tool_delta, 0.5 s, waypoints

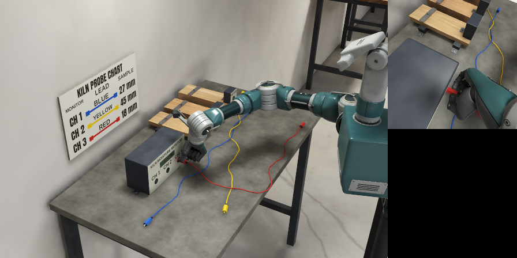R -51 1086 1463, -50 84 -21, 39 43 81, 3, tips 15 35 106, 18 62 109, 6 45 62, -10 43 56, -22 42 51. Base. Camera 1957, 0 54 84, 100 1 0

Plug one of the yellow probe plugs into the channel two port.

R500500501500500500508t501493500i500504499m500498510r500498506l501498506 B500500500
